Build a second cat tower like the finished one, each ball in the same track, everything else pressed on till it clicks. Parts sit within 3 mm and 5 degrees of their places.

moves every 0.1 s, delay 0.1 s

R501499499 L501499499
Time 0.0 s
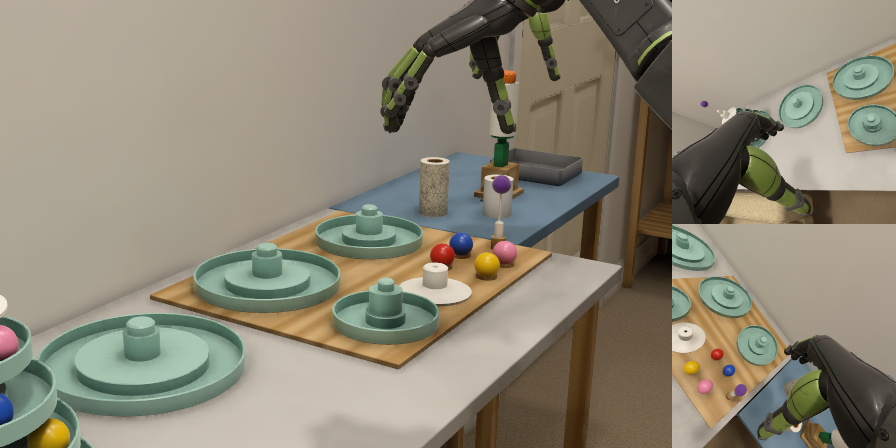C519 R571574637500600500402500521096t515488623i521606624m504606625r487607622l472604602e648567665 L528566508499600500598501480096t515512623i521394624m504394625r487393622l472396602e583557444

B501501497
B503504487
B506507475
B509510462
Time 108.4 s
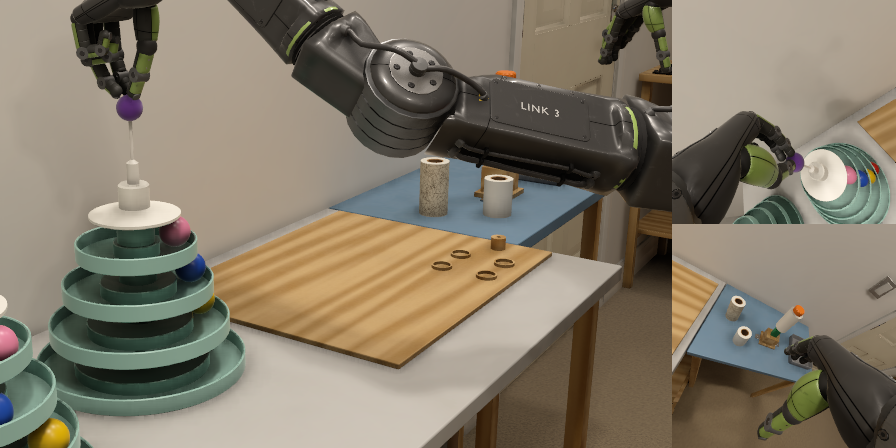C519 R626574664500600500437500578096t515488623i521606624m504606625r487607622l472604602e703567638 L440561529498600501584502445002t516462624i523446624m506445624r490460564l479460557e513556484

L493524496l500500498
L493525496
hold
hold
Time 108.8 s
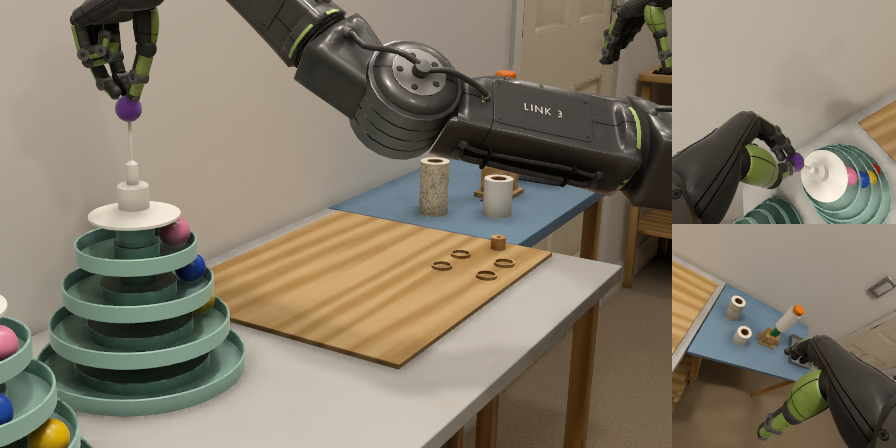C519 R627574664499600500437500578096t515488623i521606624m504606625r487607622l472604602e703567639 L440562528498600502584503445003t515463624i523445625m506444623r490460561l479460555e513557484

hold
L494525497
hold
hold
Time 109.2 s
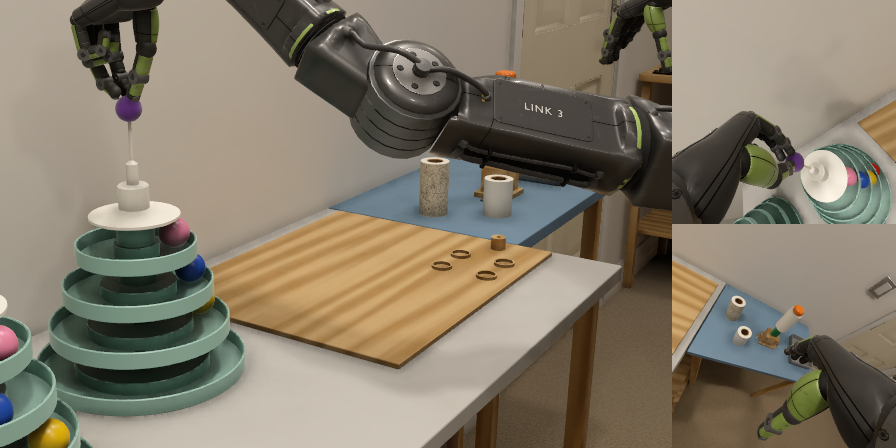C519 R626574664500600500437500578096t515488623i521606624m504606625r487607622l472604602e703567639 L440562529498600502584503445003t515463624i523445625m506444623r490460561l479460555e513557484

hold
hold
hold
hold
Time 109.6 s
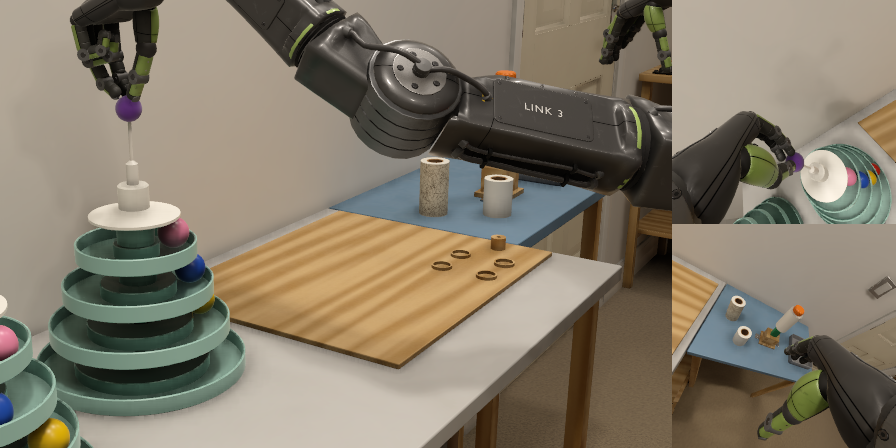C519 R626574664500600500437500578096t515488623i521606624m504606625r487607622l472604602e703567639 L440562529498600502584503445003t515463624i523445625m506444623r490460561l479460555e513557484

hold
hold
hold
hold
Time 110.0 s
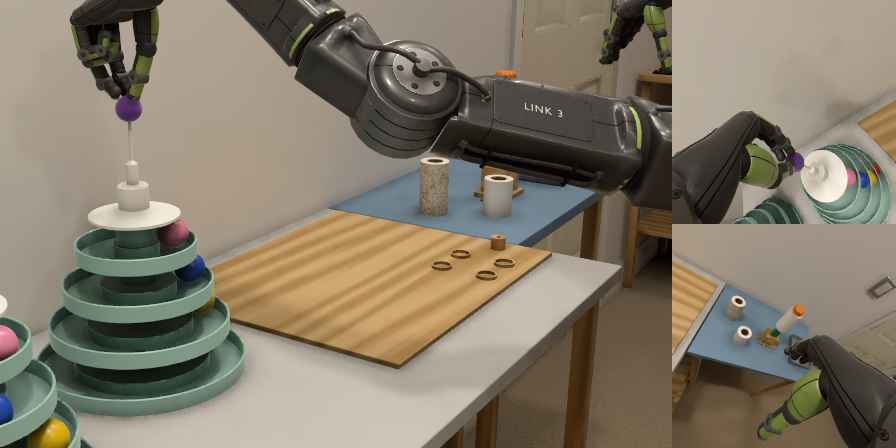C519 R626574664500600500437500578096t515488623i521606624m504606625r487607622l472604602e703567639 L440562529498600502584503445003t515463624i523445625m506444623r490460561l479460555e513557484

hold
L495519498
L497512498r500499500
L499505499t500499499i500496500m500498502r500500501l500500501
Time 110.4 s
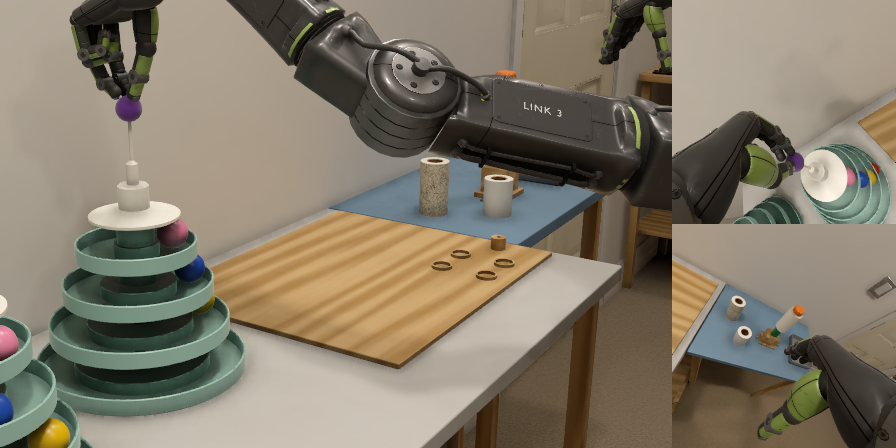C519 R626574664500600500437500578096t515488623i521606624m504606625r487607622l472604602e703567639 L440562529498600501584502445003t515463624i523445625m506445623r490460561l479460555e513556484

L502499499t500509500i501489501m500489502r500500502l500500502
L502498500t500515501i500484501m500484502r500502503
Lt499517501i500487501m500485501r500501503l500500502
Lt500510500l500500502
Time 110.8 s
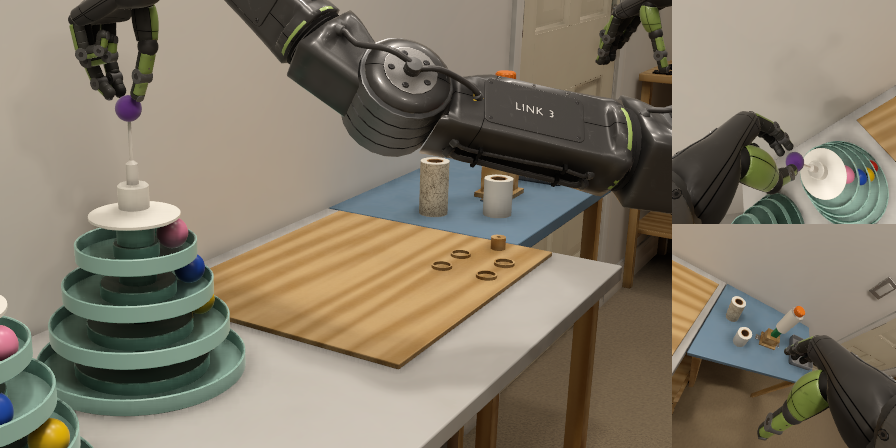C519 R625574664500600500437500578096t515488623i521606624m504606625r487607622l472604602e703567638 L440561529500600500584500446025t515473624i524433625m506433625r491460564l479460557e514556485

Lt500504500i500497500
L502500499r500499501
L501502499l500501501
L500504500
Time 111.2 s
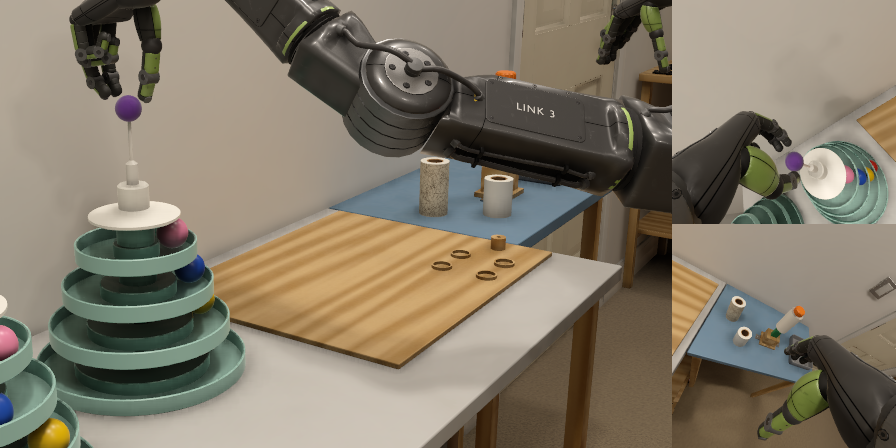C519 R625574664500600500437500578096t515488623i521606624m504606625r487607622l472604602e703567638 L440562529500600500584500446037t515479624i524428626m506427625r490460565l478460559e513556485

L501505500
L502506500
L501506499t500494500i500506500m500505500l501500500
L501505499
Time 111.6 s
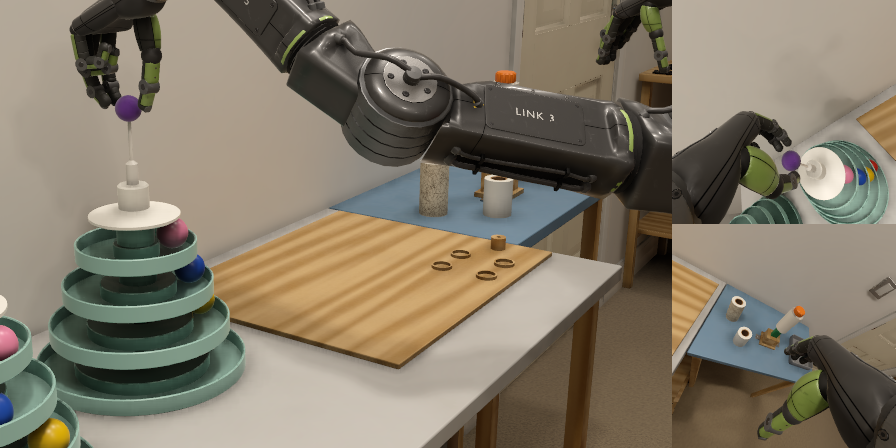C519 R625574664500600500437500578096t515488623i521606624m504606625r487607622l472604602e703567638 L440564529500600500584500446036t515479625i524428626m506428625r491460566l478461559e513558483

L501504499i500506500
Lt500495500i500506500m500505500
Lt500501500i500501500m500505500
Lm500505500
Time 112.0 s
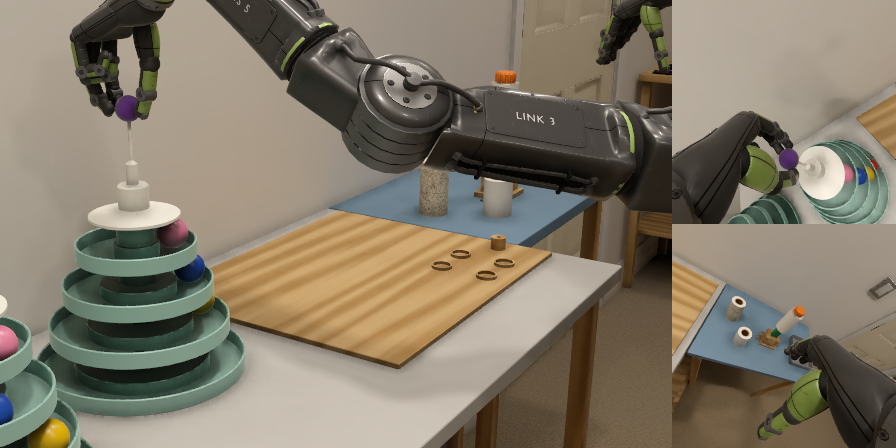C519 R625574664500600500437500578096t515488623i521606624m504606625r487607622l472604602e703567638 L440566528500600500584500446026t515475625i524434626m506434625r491460566l479461559e513559482

Lt500498499i500502499m501500500
Lt501490498i499506499m500501499
Lt501485497i499508498m500503498r500500497l500500497
L502498500m499505498e501497498
L502497500i499508498l501500497
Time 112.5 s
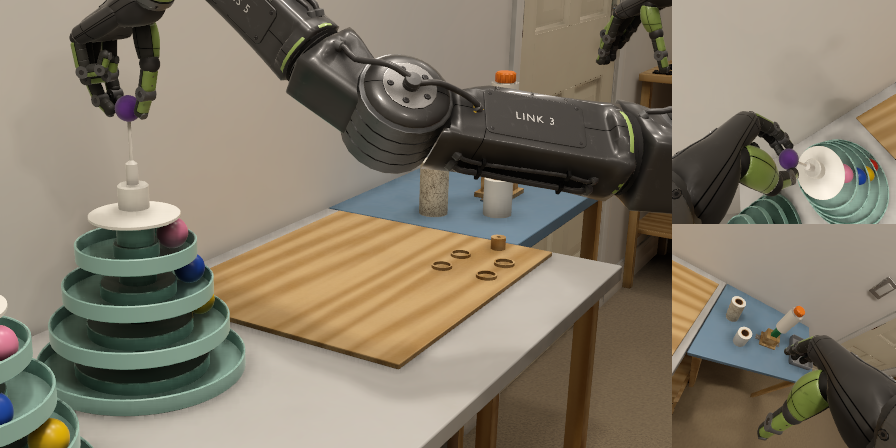C519 R625574664500600500437500578096t515488623i521606624m504606625r487607622l472604602e703567638 L440566529500600500584500446024t515474624i524435626m506435625r491460564l479461558e513559482

L502496500t501487497r499500497l501499497
L502495500t502486497
Lt502484496i498509497m500506498r500500497l500500498
Li498510497r500499497l500500498
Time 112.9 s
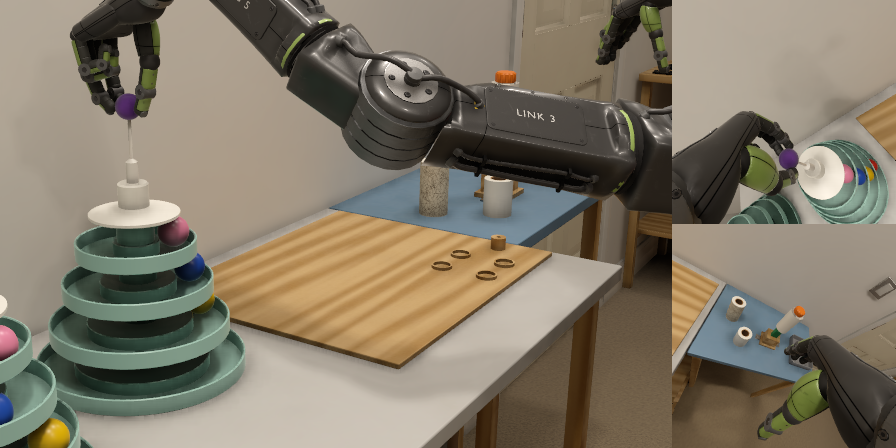C519 R625574664500600500437500578096t515488623i521606624m504606625r487607622l472604602e703567638 L440566529500600500584500446023t515473625i524435626m506436625r490460561l479460555e513558482

Lt502483495m500507497l500500498
Lr500499497l500499498
hold
L502495500m500506498r500499498l500499499
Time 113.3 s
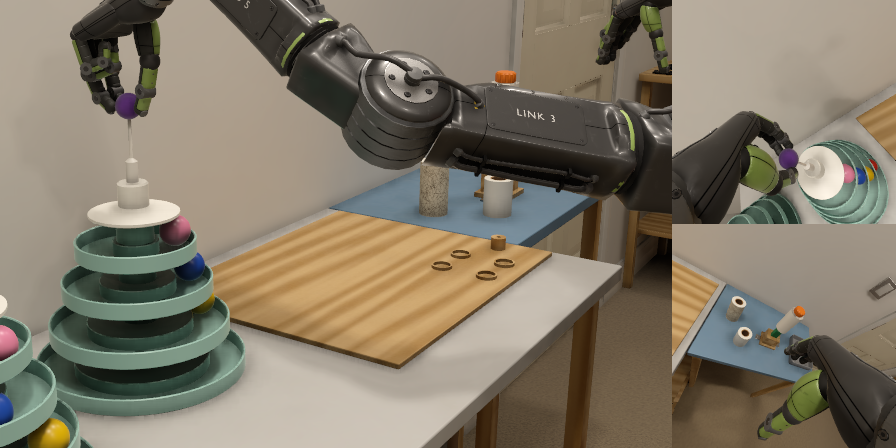C519 R625574664500600500437500578096t515488623i521606624m504606625r487607622l472604602e703567638 L440565529500600500584500446023t515473624i524435626m506436625r490459558l479460552e513558482

L502493500
L502491500
L502489500r499499499l500499499
L501490499
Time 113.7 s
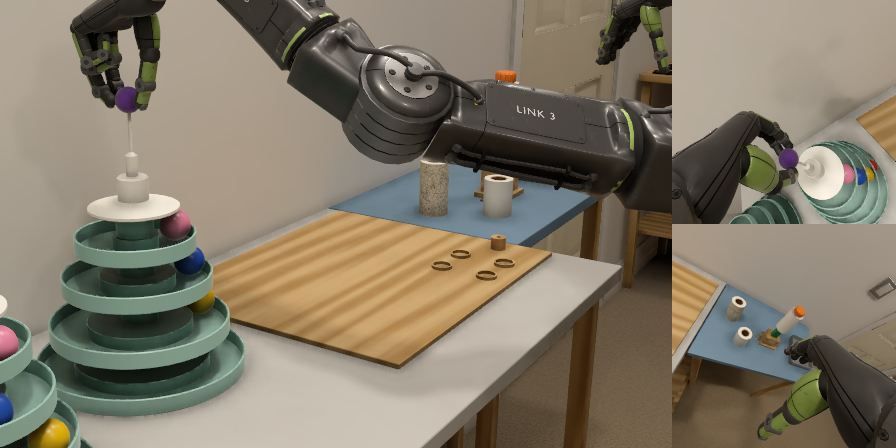C519 R625574664500600500437500578096t515488623i521606624m504606625r487607622l472604602e703567638 L440563529500600500584500446023t515473624i524435626m506436625r490458556l478459551e514557483

L502492499
L502495500
hold
hold
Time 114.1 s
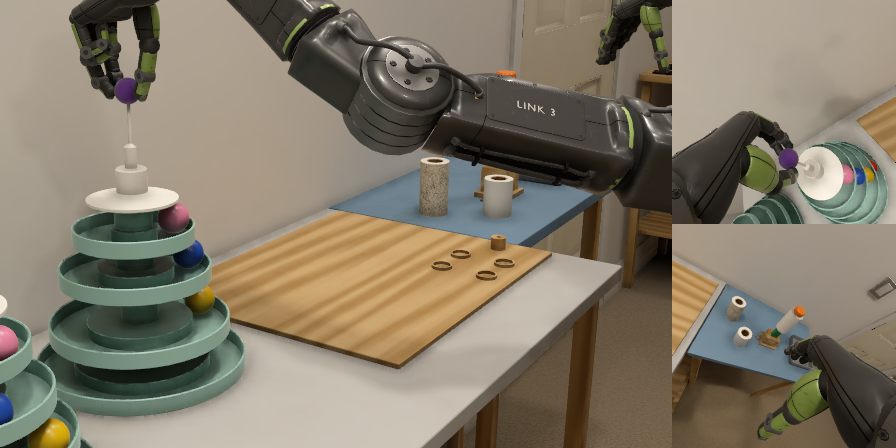C519 R625574664500600500437500578096t515488623i521606624m504606625r487607622l472604602e703567638 L440561529500600500584500446023t515473624i524435626m506436625r490457556l478458551e514555484

hold
hold
hold
hold
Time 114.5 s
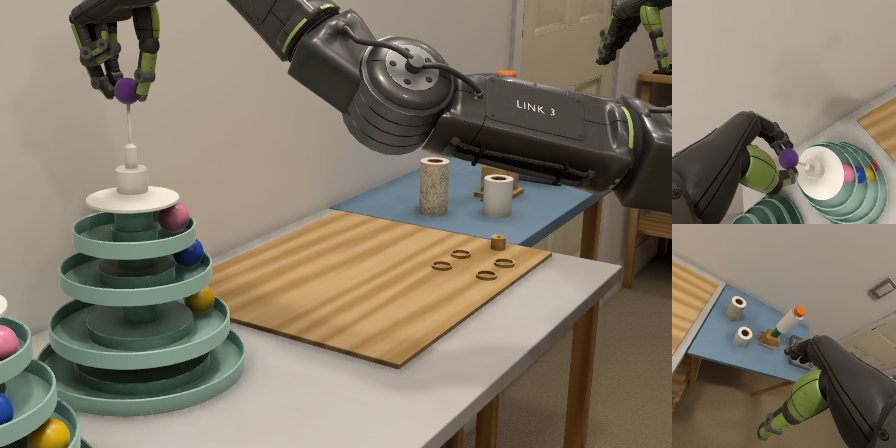C519 R625574664500600500437500578096t515488623i521606624m504606625r487607622l472604602e703567638 L440561529500600500584500446023t515473624i524435626m506436625r490457556l478458551e514555484

hold
hold
hold
hold
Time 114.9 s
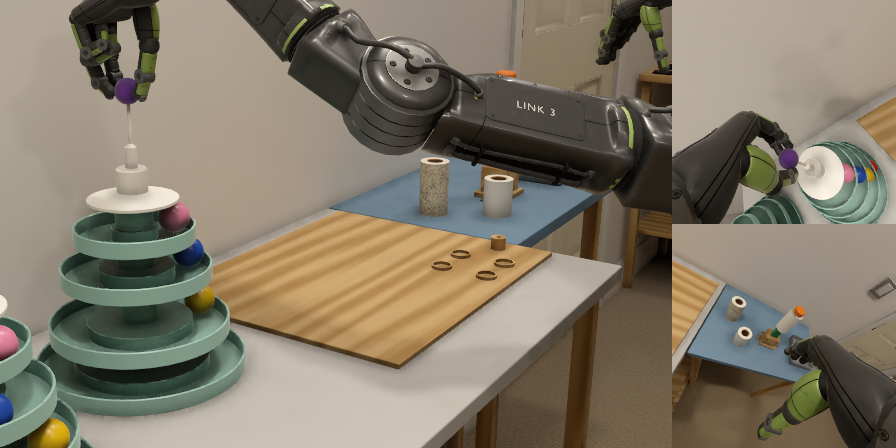C519 R625574664500600500437500578096t515488623i521606624m504606625r487607622l472604602e703567638 L440561529500600500584500446023t515473624i524435626m506436625r490457556l478458551e514555484

L502500499
L502502499
L502504500
L502505500
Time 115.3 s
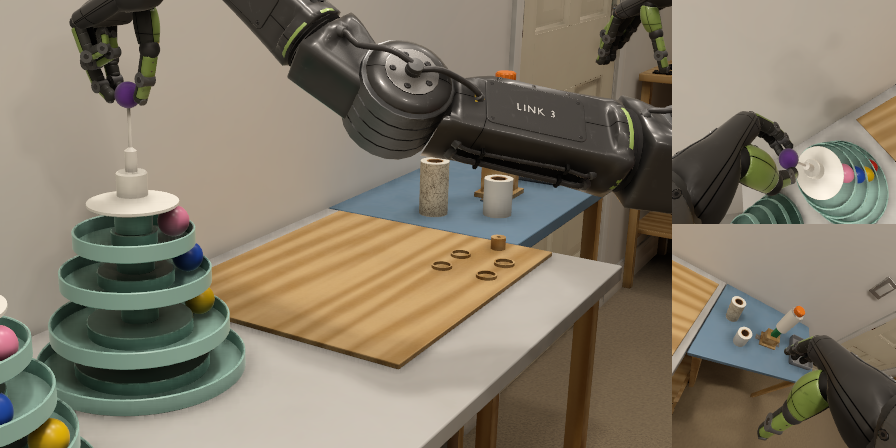C519 R625574664500600500437500578096t515488623i521606624m504606625r487607622l472604602e703567638 L440563529500600500584500446023t515473624i524435626m506436625r490457556l478458551e514556483

L502505499
L501508499
L499509499
L498510499t502488497i499508498m500505499
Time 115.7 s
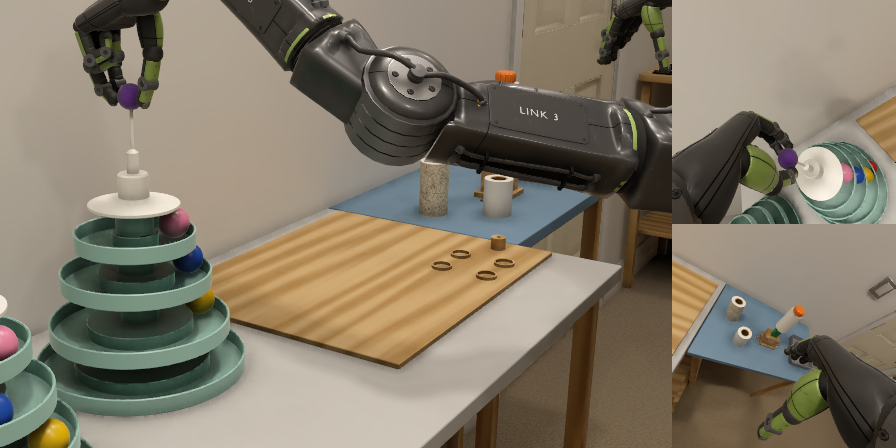C519 R626574664500600500437500578096t515488623i521606624m504606625r487607622l472604602e703567638 L441563529499600501584501446022t515473624i524435626m506436624r490457556l478458551e513557482

L498511499t501496500i500503500m500501500
Lt500501500i500499500m500499500
Lt500505500i500495500m500495500
Lt500509500i500492500m500493500
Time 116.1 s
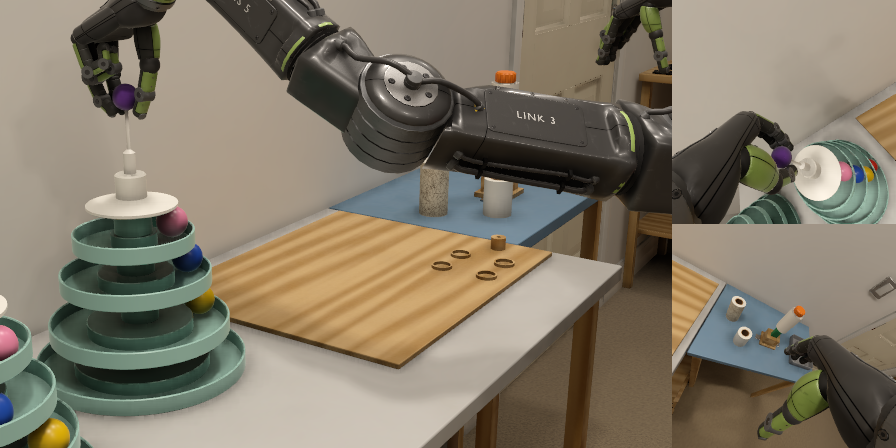C519 R625574664500600500437500578096t515488623i521606624m504606625r487607622l472604602e703568638 L440567529500600500584500446020t515471624i524436625m506436624r490457556l478458551e513559481

Lt500505500i500493500r500500503l500501503
Li500496500m500496501r500501504
Li500499500r500502507l501502506
Ll501501504
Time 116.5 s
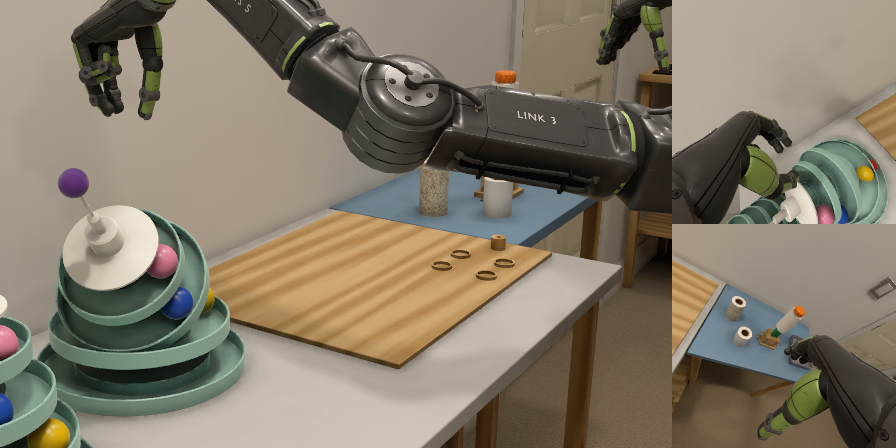C519 R625574664500600500437500578096t515488623i521606624m504606625r487607622l472604602e703567638 L440566529500600500584500446034t515478624i524428625m506430625r490458559l478459553e513559481

Lr500500504l500500503
L501499499r500500502l500500502
Lr500500502
hold
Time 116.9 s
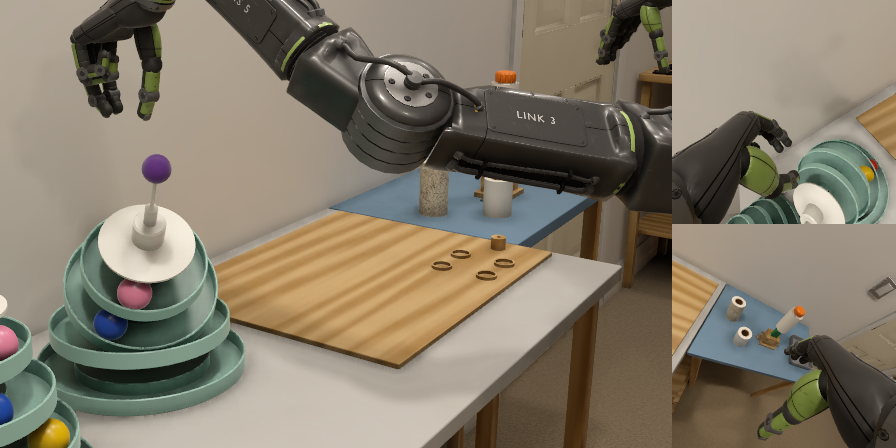C519 R625574664500600500437500578096t515488623i521606624m504606625r487607622l472604602e703567638 L440567529500600500584500446034t515478624i524429625m506429625r490459564l478460558e513559481

L501497500r500500502l501500501
L501493500
L502488500
L502485500t500496500i500505500m500505500l500501501
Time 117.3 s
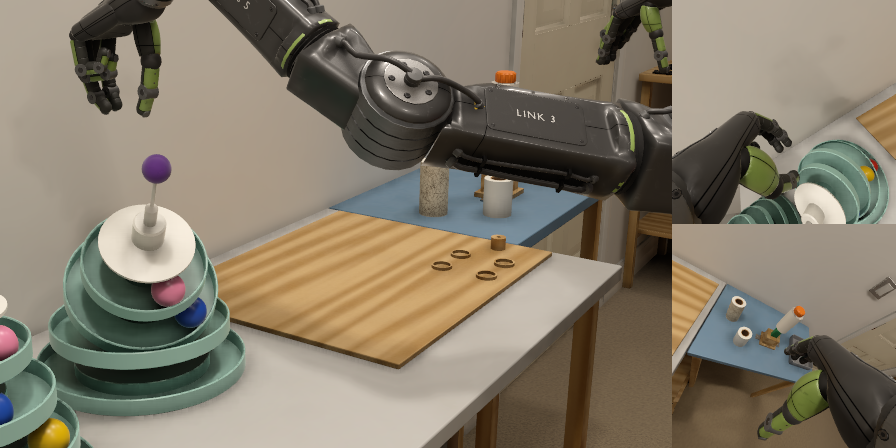C519 R625574664500600500437500578096t515488623i521606624m504606625r487607622l472604602e703567638 L440565528500600500584500446034t515478624i524429625m506429625r490459566l479460559e513558482

L502485500
L502488499t500496500i500505500m500505500
L501491499t500497500i500505500m500505500
L501494499t500497500i500505500m500505500
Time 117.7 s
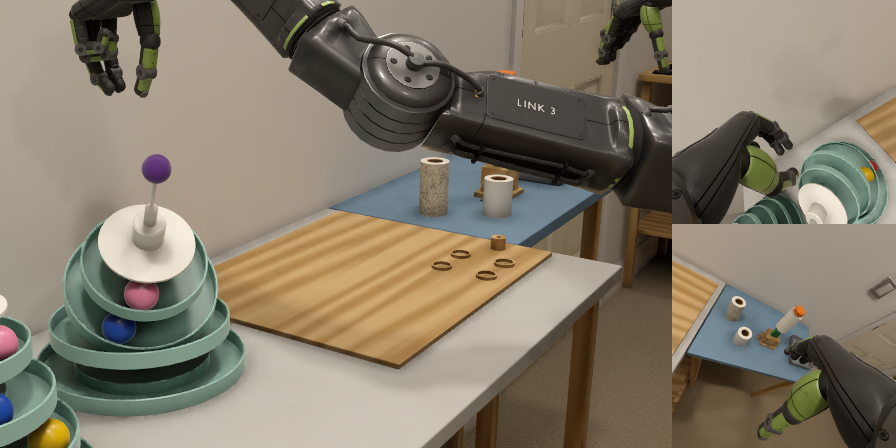C519 R625574664500600500437500578096t515488623i521606624m504606625r487607622l472604602e703567638 L440560528500600500584500446025t515474624i524434625m506434625r490459566l478461560e514555485

Lt500497500i500505500m500505500
L501498500t500497500i500506500m500506500
Lt500496500i500506500m500505500
hold
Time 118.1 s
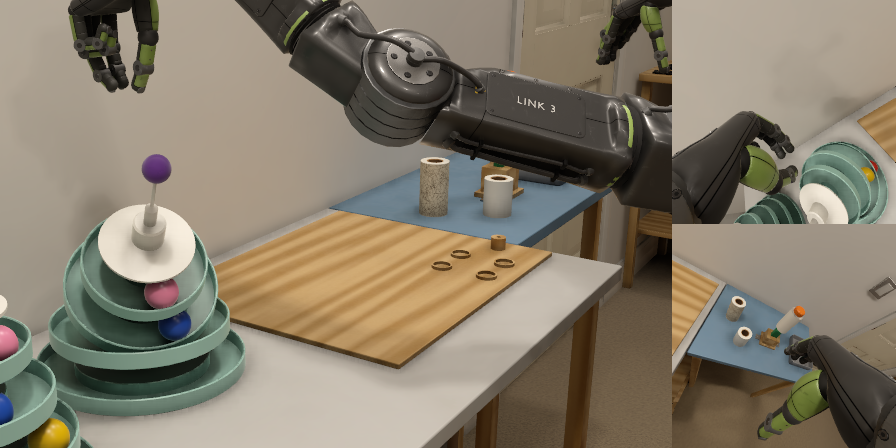C519 R625574664500600500437500578096t515488623i521606624m504606625r487607622l472604602e703567638 L440559528500600500584500446015t515471624i524441626m506441626r490459566l478461560e514554486

Lt500499500i500502499m500502499
Lt500494498i499504498m500504498r500500499l501500499
Lt500496500i499500500m500501500r500501500l501500500
Li500499501
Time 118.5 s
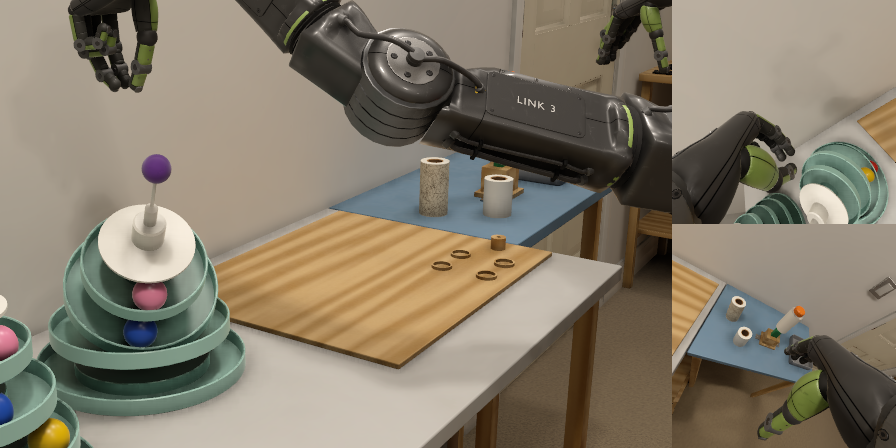C519 R625574664500600500437500578096t515488623i521606624m504606625r487607622l472604602e703567638 L440559528500600500584500446006t515466623i523445624m506445624r490459566l479461559e514553486

Lt500499501m500498501
Lt500499500i500501500m500501500
Lt500493498i499504498m500503498r500499498l500499499
Lt501487496i499507498m500506497r500500497l500500497
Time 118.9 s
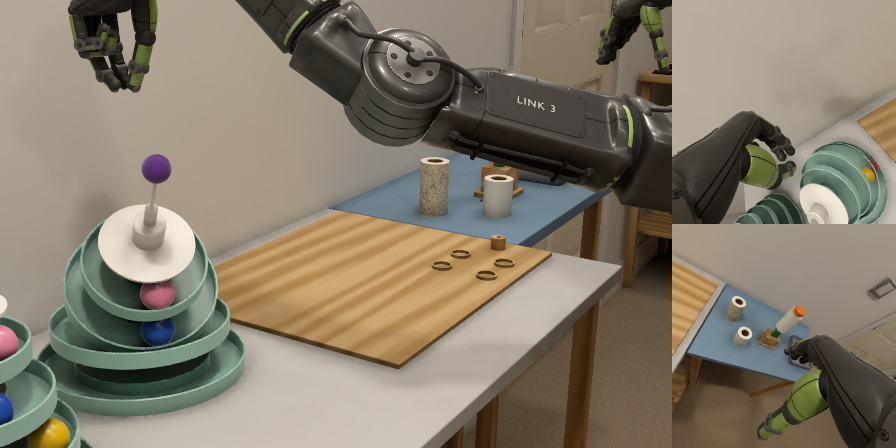C519 R625574664500600500437500578096t515488623i521606624m504606625r487607622l472604602e703567638 L440559528500600500584500446004t515464624i523444625m506445625r490460566l479461560e514553486

Lt500500501i501499501m500498501r500499500l500500501
Lr500500501l500500501
Li501497501m500496502r500500502
hold
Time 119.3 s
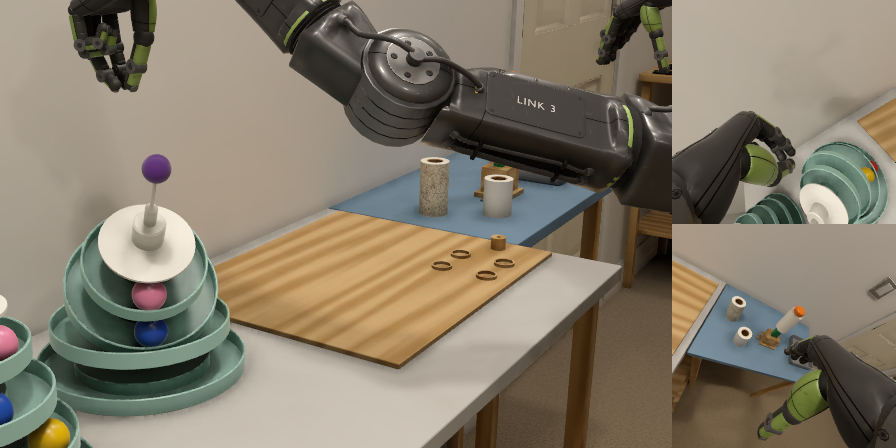C519 R625574664500600500437500578096t515488623i521606624m504606625r487607622l472604602e703567638 L440559528500600500584500446002t515462624i524445626m506444625r490460566l479461559e514553486

hold
hold
hold
hold
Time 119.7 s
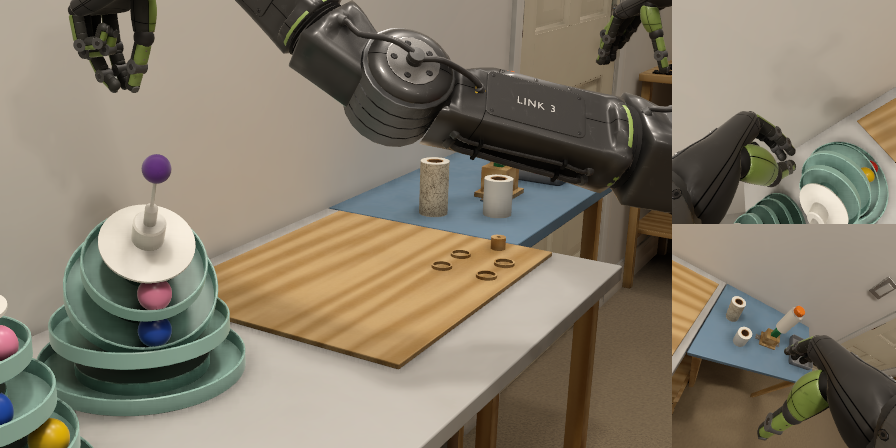C519 R625574664500600500437500578096t515488623i521606624m504606625r487607622l472604602e703567638 L440559528500600500584500446004t515463625i524444626m506443626r490460566l478461559e514553486

hold
hold
hold
hold
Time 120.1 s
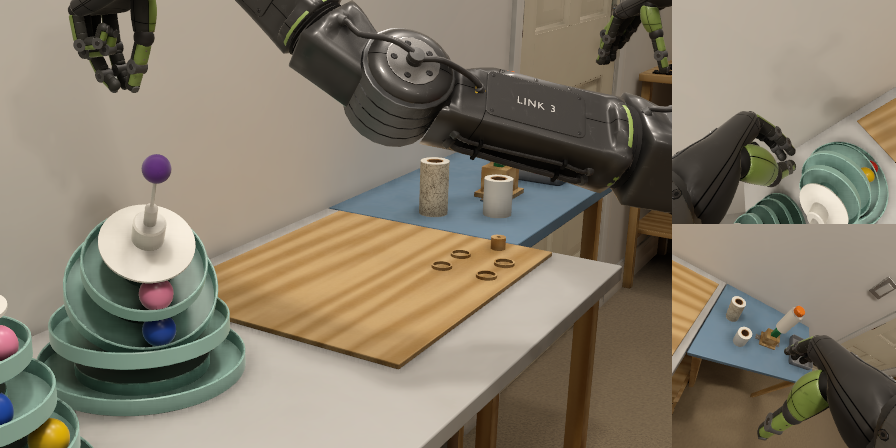C519 R625574664500600500437500578096t515488623i521606624m504606625r487607622l472604602e703567638 L440559528500600500584500446004t515463625i524444626m506443626r490460566l478461559e514553486

hold
hold
hold
hold
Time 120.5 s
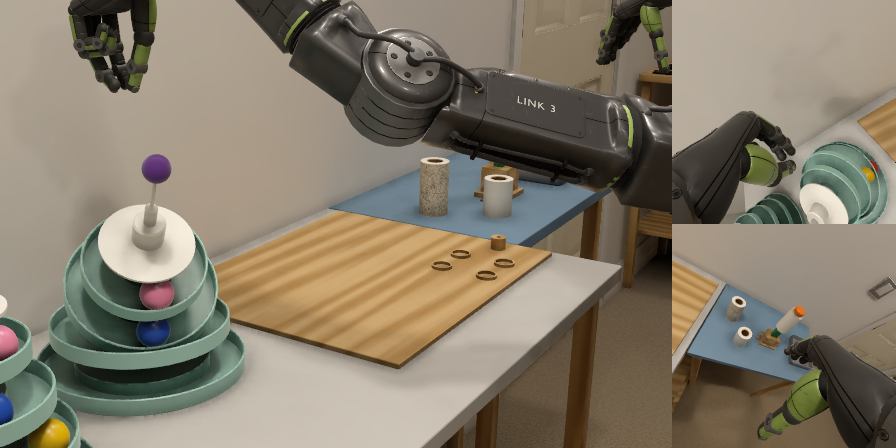C519 R625574664500600500437500578096t515488623i521606624m504606625r487607622l472604602e703567638 L440559528500600500584500446004t515463625i524444626m506443626r490460566l478461559e514553486

hold
hold
hold
hold
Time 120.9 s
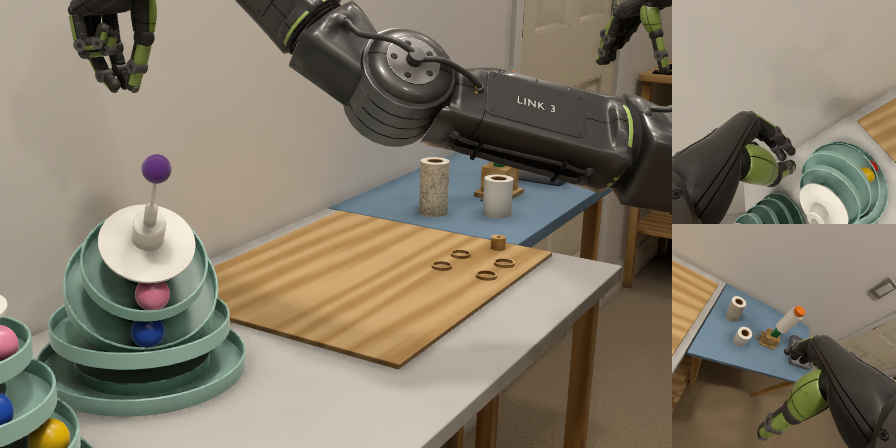C519 R625574664500600500437500578096t515488623i521606624m504606625r487607622l472604602e703567638 L440559528500600500584500446004t515463625i524444626m506443626r490460566l478461559e514553486

hold
hold
hold
hold
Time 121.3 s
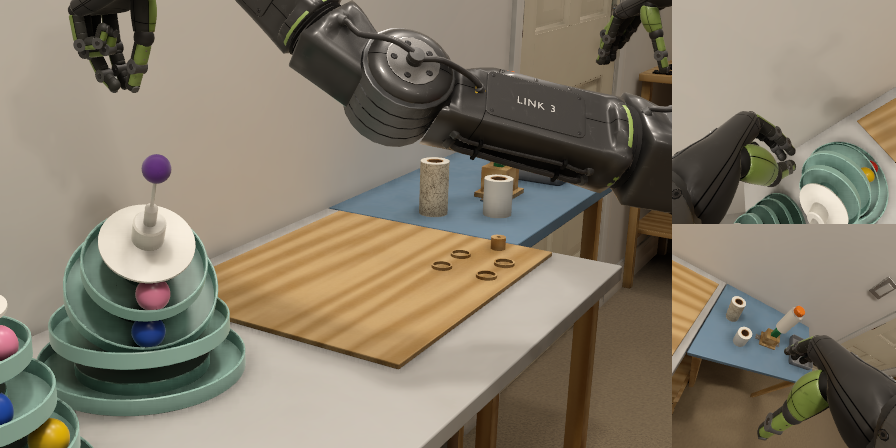C519 R625574664500600500437500578096t515488623i521606624m504606625r487607622l472604602e703567638 L440559528500600500584500446004t515463625i524444626m506443626r490460566l478461559e514553486

hold
hold
hold
hold
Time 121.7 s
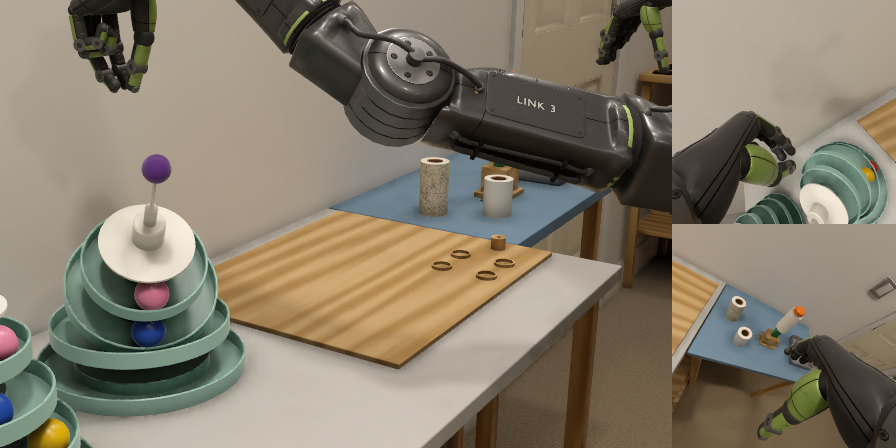C519 R625574664500600500437500578096t515488623i521606624m504606625r487607622l472604602e703567638 L440559528500600500584500446004t515463625i524444626m506443626r490460566l478461559e514553486

hold
hold
hold
hold
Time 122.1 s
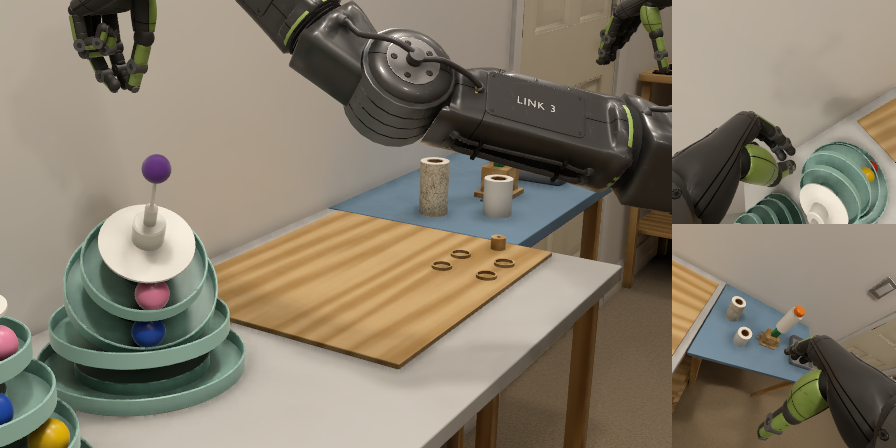C519 R625574664500600500437500578096t515488623i521606624m504606625r487607622l472604602e703567638 L440559528500600500584500446004t515463625i524444626m506443626r490460566l478461559e514553486

hold
hold
hold
hold
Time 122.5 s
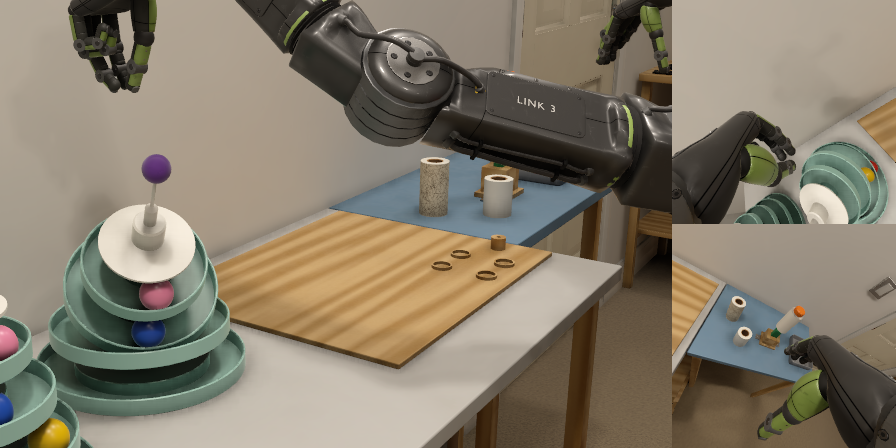C519 R625574664500600500437500578096t515488623i521606624m504606625r487607622l472604602e703567638 L440559528500600500584500446004t515463625i524444626m506443626r490460566l478461559e514553486

hold
hold
hold
hold
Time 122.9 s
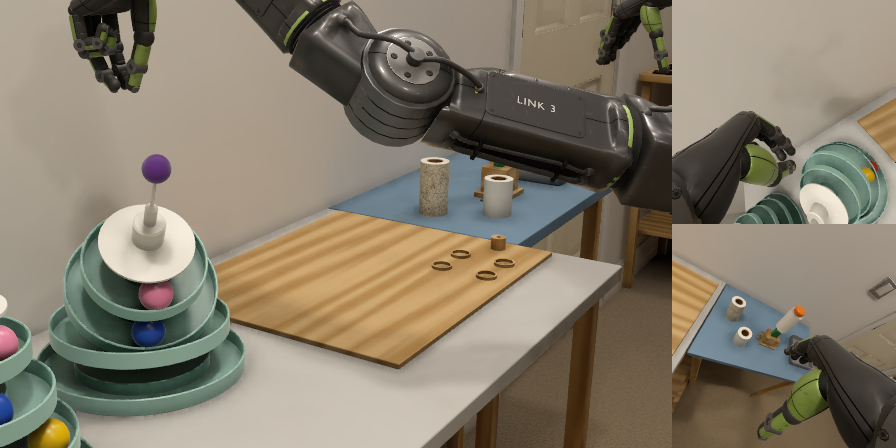C519 R625574664500600500437500578096t515488623i521606624m504606625r487607622l472604602e703567638 L440559528500600500584500446004t515463625i524444626m506443626r490460566l478461559e514553486

hold
hold
hold
hold
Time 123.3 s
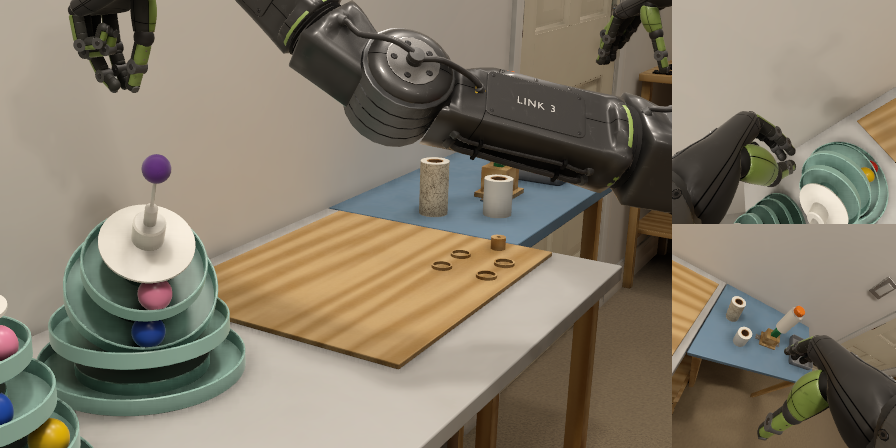C519 R625574664500600500437500578096t515488623i521606624m504606625r487607622l472604602e703567638 L440559528500600500584500446004t515463625i524444626m506443626r490460566l478461559e514553486

hold
hold
hold
hold
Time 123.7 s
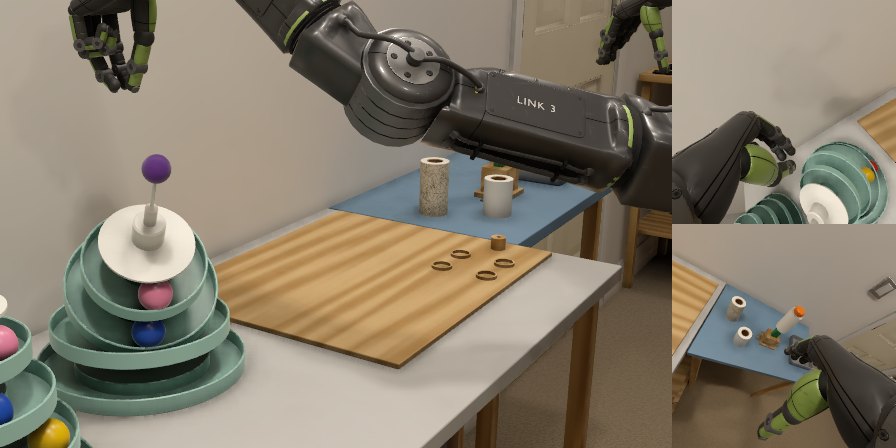C519 R625574664500600500437500578096t515488623i521606624m504606625r487607622l472604602e703567638 L440559528500600500584500446004t515463625i524444626m506443626r490460566l478461559e514553486

L504497494504500501500t500510500i500490500m500490500
L506496487507500503500t500519500i500481500m500481500
L509497476509500504500
L513499469510500504500
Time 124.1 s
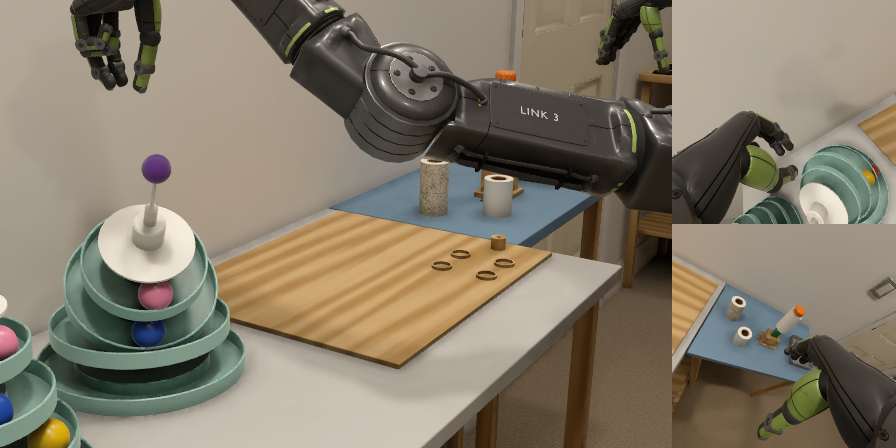C519 R625574664500600500437500578096t515488623i521606624m504606625r487607622l472604602e703567638 L441558525497600507584506446028t515474625i524432626m506431626r490460566l478461559e514556481

L515500464511500504500
L516501462513500505500
L517502461513500505500
L517503462513500505500
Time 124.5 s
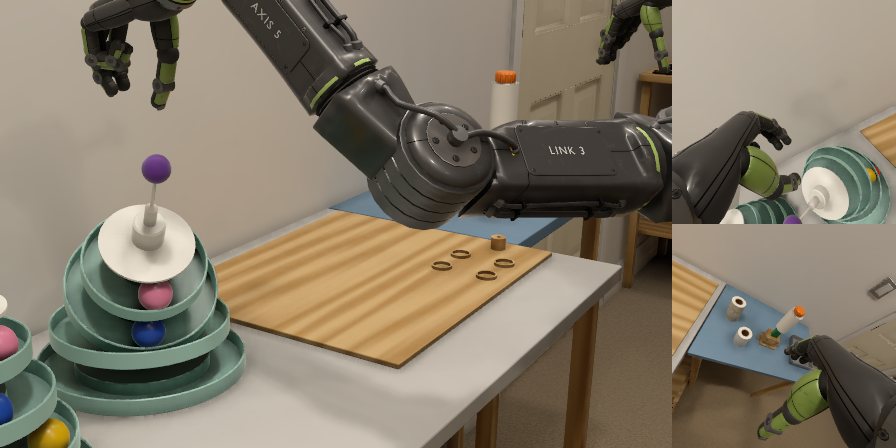C519 R625574664500600500437500578096t515488623i521606624m504606625r487607622l472604602e703567638 L447559510490596524583522449042t515481625i524425626m506425626r490460566l478461559e519566460

L516505463513500505500
L516507464513501504500e535512458
Re499501501 L514512468512501504500e535513465
L511516474511500504500e532514472
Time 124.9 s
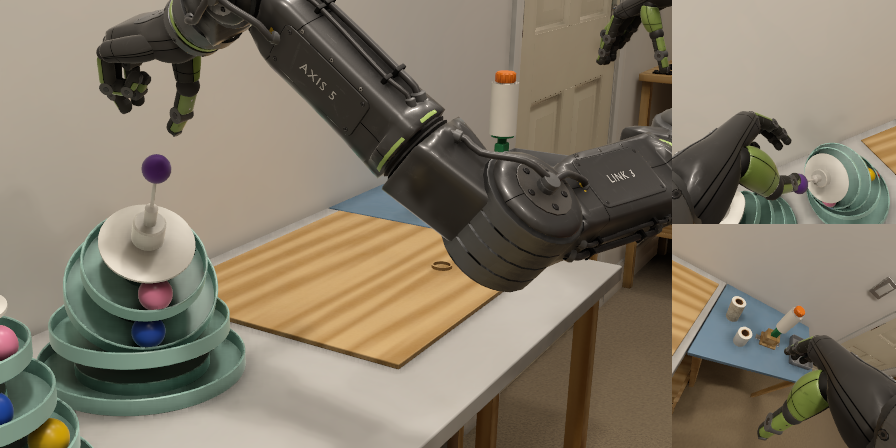C519 R625574664500600500437500578096t515488623i521606624m504606625r487607622l472604602e703568639 L453562494483589542581537454042t515482625i524425626m506425626r490460566l478461559e533572439

L507515485510500503500
L503513494508500503500
L501507499
hold
